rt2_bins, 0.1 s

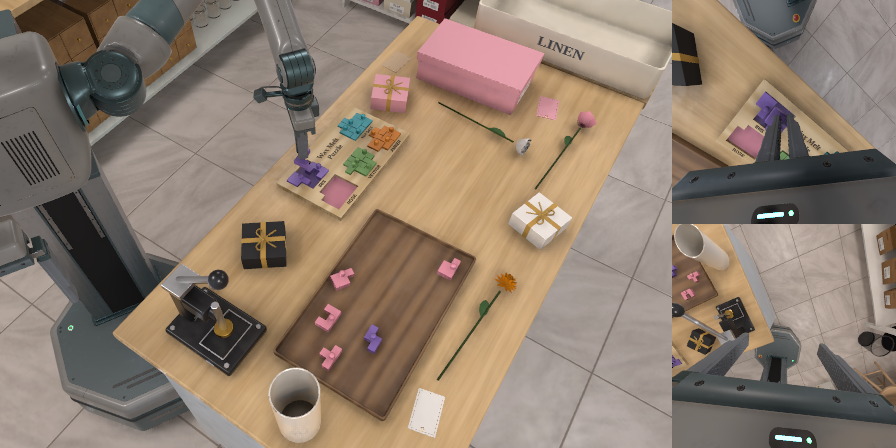R 520 2 401, 0 0 -100, 0 -100 0, 128. L 146 598 80, 0 0 -100, -98 19 0, 12. Base. Camera 1048 244 1142, -51 25 -82, 45 89 0

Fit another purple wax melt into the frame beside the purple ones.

0 128 128 128 128 128 128 0 128 128 126 128 128 127 242 128 128 128
